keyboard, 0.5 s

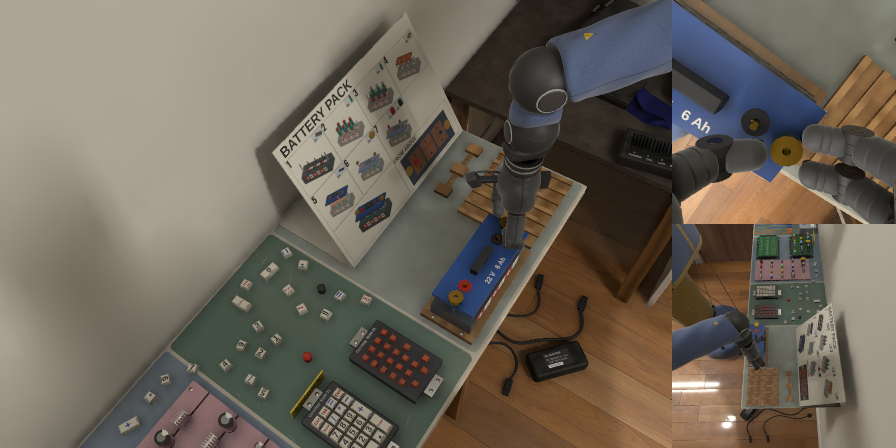R 223 996 632, 0 100 0, 8 0 100, 24, tips 0 -24 159, 15 23 160, -15 22 160. Base. Camera 1092, -8 83 55, 100 9 0

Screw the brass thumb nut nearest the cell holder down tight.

> x12 thumb 0 5 0 index 0 -8 0 middle 0 -8 0
